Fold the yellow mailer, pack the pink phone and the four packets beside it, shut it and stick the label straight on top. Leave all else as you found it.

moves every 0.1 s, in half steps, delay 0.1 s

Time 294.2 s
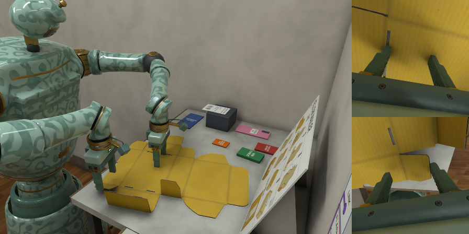C525 R447628407501600505476505403072e412559342 L487638445501600501476501403070e478564514

R518476553520498495500
R520486559523498494500
R520500559525498493500
R519512555527498493500
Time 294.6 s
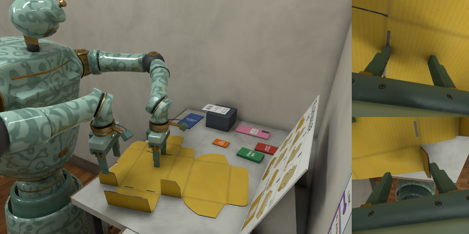C525 R449620418504599515476516404070e415557344 L487638445501600500476501403070e478564514

R517528549525498493500
R514540542523498494500
R512548534522500497500
R510540528518500496500
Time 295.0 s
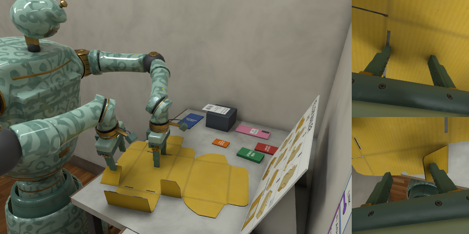C525 R452625428507595530478531408070e417564346 L487638445501600500476501403070e478564514

R506540519511500496500
R505532509504500499500
R501496491498500501500
R498456475494500502500
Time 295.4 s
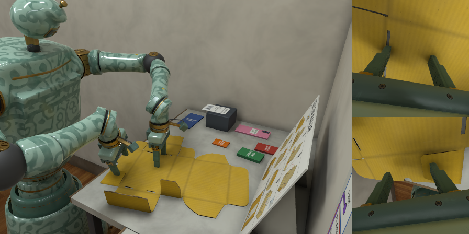C525 R453632431509593536478537410070e417572346 L487638445501600500476501403070e478564514

R497434465491500503500
R497436461487500505500 L499524503
R505458466481500506500 L499504503
R518484477475500507500 L499476504
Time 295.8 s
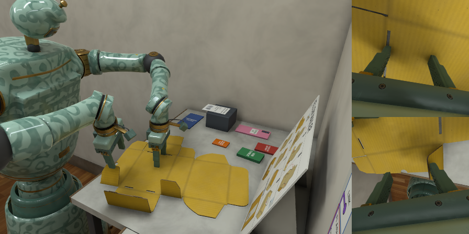C525 R452619423507596528477529407070e415562344 L487638445501600501476501403070e478564514

R543502483473500507500 L511440513
R568514481473500507500 L522418522
R583532478477500506500 L536426530
R585548475482498504500 L550444536
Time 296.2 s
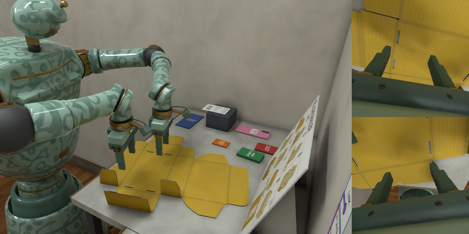C525 R463620419502600509476509403070e422555352 L490625448500600500476500403070e477558517

R573562477488498502500 L564464539
R556566483492500501500 L571484541
R530552490 L569514536496500501500
R509534497497500499500 L562544525492500501500
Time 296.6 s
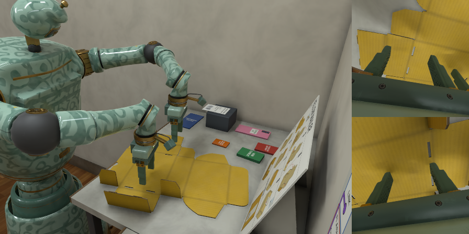C525 R478633415499600501477501403070e430562361 L504618457500600499476499403070e477555523

R500520500 L542570513492498501500
R498512501 L521580506494498500500
R498510501 L507562502
R498508501 L500536500
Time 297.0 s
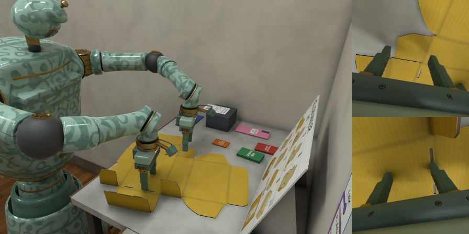C525 R478637415499600500477500403070e431565363 L512633460498600494476494403070e477565525

R500508500 L497520499
R500510500 L499514498
L500510500
R500510500500500500500 L500510500
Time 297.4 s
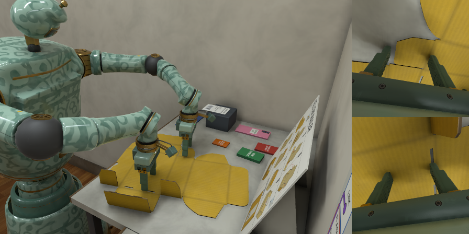C525 R478637415500600500477500403070e430566363 L512637460499600494476494403070e477568524

L500508500
L500508500
hold
hold
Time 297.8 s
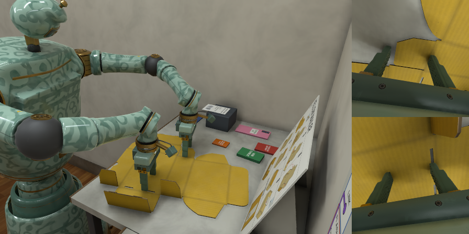C525 R478637415500600500477500403070e430566363 L512637460499600494476494403070e477569524

R498518501 L497504486499502503500
R498524501 L494500477
R497526499 L495500479498502501500
L498498488
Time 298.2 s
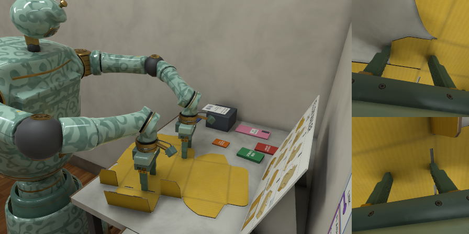C525 R478637415501600500477500403070e430566362 L512637458499600495476495403071e477569522

L498494488
L498486488
L497478486
L497474484
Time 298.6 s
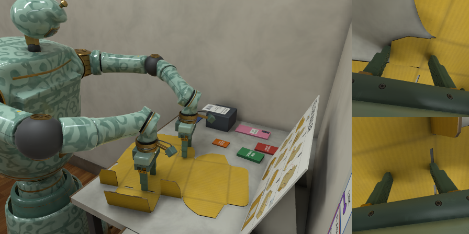C525 R478637415501600500476500403070e430566362 L512636458499600496476495403071e477568522

R498526501 L495468479
L492462471494500502500
L491460461491500503500
L488464451487502505500
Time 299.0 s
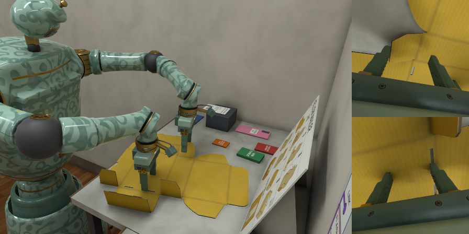C525 R478637415501600500476500403070e430566362 L511628455499600495476494403071e478564521

L485474444483502506500
L484486440480500505500
L486500439477500506500
L487512443474500509500
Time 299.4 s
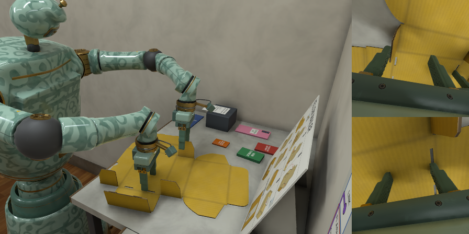C525 R478637415501600500476500403070e430566362 L508620444497599484476484404070e478562517

L488526451475500508500
L490538457479500507500
L492548465481500506500
L494538470482500504500
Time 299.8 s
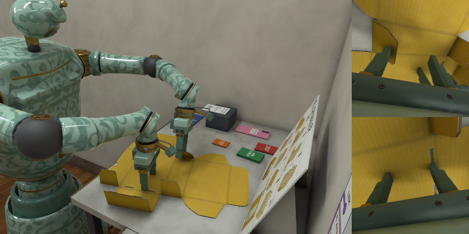C525 R478637415501600500476500403070e430566362 L505625434492595470477469408070e478568515

L496538482
L500530494
L505490520506500500500
L508444548514500497500
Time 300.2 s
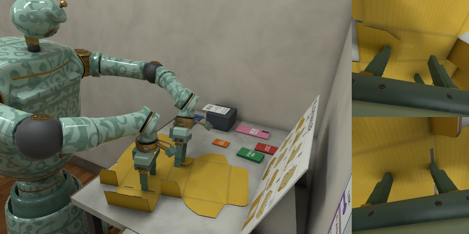C525 R478637415501600500476500403070e430566362 L505632431491593464477463410070e477574515

L500430568517500494500e503436546
L489444578518500496500e498440556
L482466589518500498500
L477488594518502498500
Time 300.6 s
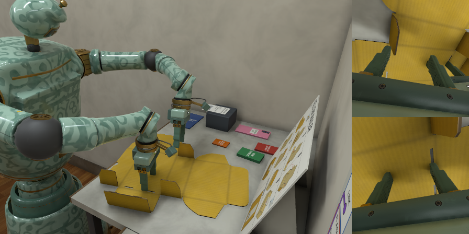C525 R478637415501600500476500403070e430566362 L503619446495597476476475406070e477563524

L476514597516502497500
L478530596514500497500
L479540598515500499500
L480542598515500499500
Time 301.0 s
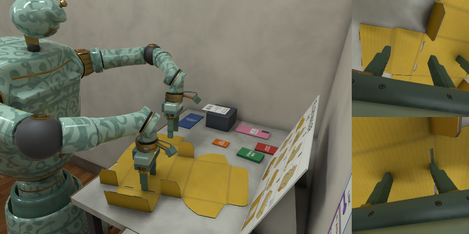C525 R478637415501600500476500403070e430566362 L498622467497599486476486404070e474560540

L482550589512500498500
L485556575510500499500
L492546545
L499530515
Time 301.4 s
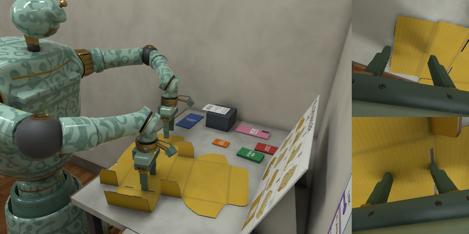C525 R478637415501600500476500403070e430566362 L494633485499600494475493403070e469564553

L501520502
L502512499
L502510499
L502510499
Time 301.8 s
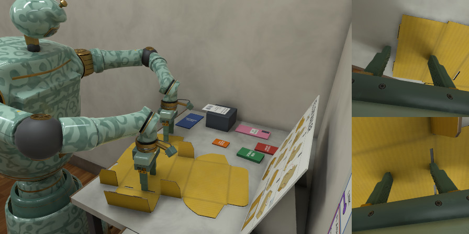C525 R478637415501600500476500403070e430566363 L493636486499600494475494403070e468566554

L502508499
L502508499
hold
hold
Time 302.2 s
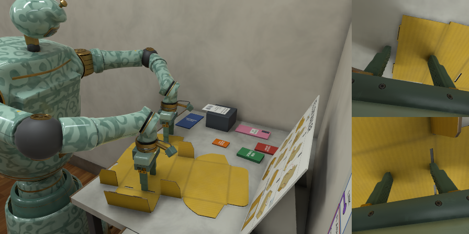C525 R478637415501600500476500403070e430566363 L493638486499600494475494403070e468567554

L497502484
L493502473
L494500477
L498498488
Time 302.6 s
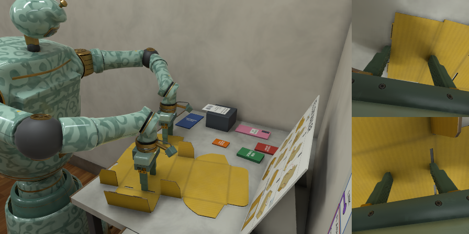C525 R478637415501600500476500403070e430566363 L493638483499600495476495403071e469567552

L498494488
L498488488
L497480486
L497474484
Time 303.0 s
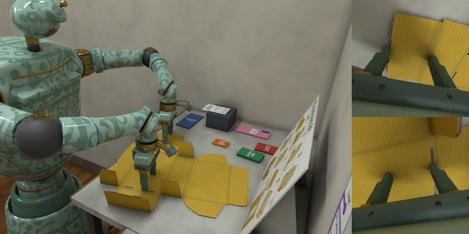C525 R478637415501600500476500403070e430566362 L493636483499600496476496403072e470566551

L495468480
L493464475494500502500
L493462467491500503500
L491464461487500505500
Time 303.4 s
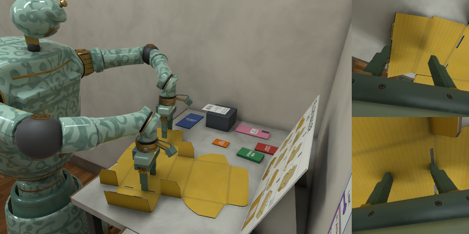C525 R478637415501600500476500403070e430566362 L492628480499600495476495403071e470563551

L489468455486500503500
L488476453486502503500
L487486449487502505500
L488494447487500505500
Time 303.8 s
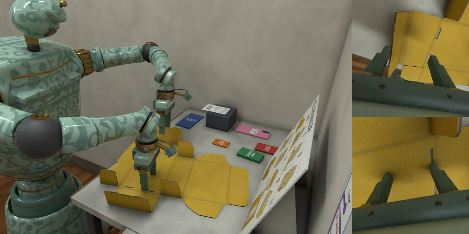C525 R478637415501600500476500403070e430566362 L490621472498599488476487404070e471560548

L488510445489500504500
L488524447489500504500
L490538451489500504500
L490552457489500504500
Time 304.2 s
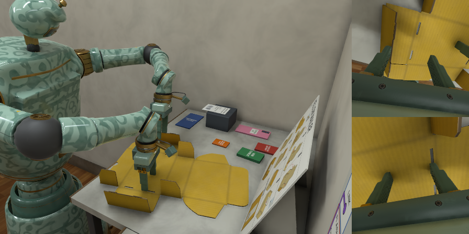C525 R478637415501600500476500403070e430566363 L487622460496598481476480405069e473561542

L492556465489500504500
L495540472492500503500
L501490502500500500500
L504438530504500499500
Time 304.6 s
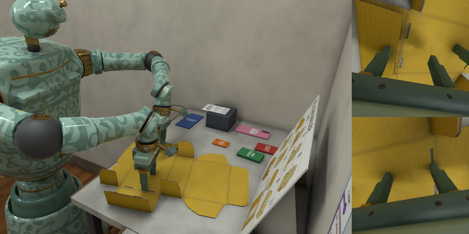C525 R478637415501600500476500403070e430566362 L485631455494597476476475406070e475568538

L494420551509500497500
L475432557514500497500
L449466553516500497500
L429500545516500497500
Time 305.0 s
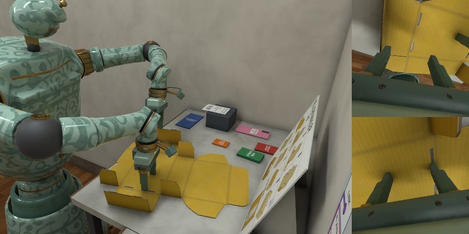C525 R478637415501600500476500403070e430566363 L481616465497598483476483404070e472558544

L423526535515500499500
L431546528
L456570515499500503500
L480584505492500503500
